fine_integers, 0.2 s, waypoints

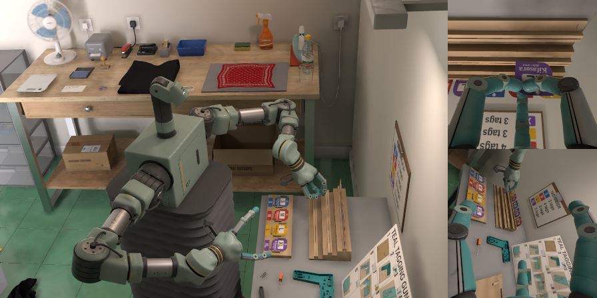R 403 -220 278, 31 93 -20, 89 -21 40, 142, tips 0 -82 147, 71 41 147, -71 41 147. L 504 244 99, 54 12 -83, -62 73 -30, 1, tips 0 9 133, 9 -4 133, -6 -4 145. Base. Camera 875 -1336 1383, -36 75 -55, 92 38 -8
40328,-21989,27778,-14120,-15641,-15751,14210,0,-8182,14668,7069,4080,14675,-7072,4081,14673,50377,24395,9930,-9821,23622,-1290,122,0,923,13253,869,-429,13262,-593,-352,14525,0,0,0

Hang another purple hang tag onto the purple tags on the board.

40339,-22011,27762,-14112,-15625,-15755,14210,0,-8180,14669,7067,4080,14675,-7068,4079,14675,48295,17635,9534,-10740,26979,-1315,0,0,937,13296,858,-487,13201,-235,-160,14329,0,-1,0
